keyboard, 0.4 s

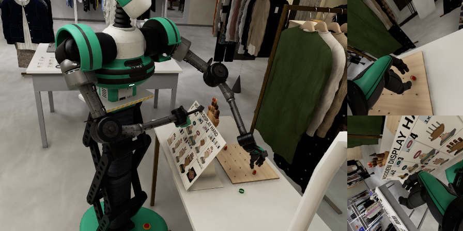R 113 661 1256, -13 -4 99, 44 90 10, 28, tips 15 25 124, 21 69 125, 4 68 125, -12 69 122, -28 71 109. L 503 867 1128, 6 100 4, -81 7 -58, 28, tips 15 -25 124, 24 -68 125, 7 -69 125, -10 -40 66, -21 -40 60. Base. Camera 937, 5 48 88, 100 -10 0

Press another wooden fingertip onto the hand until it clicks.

L> d5 f19
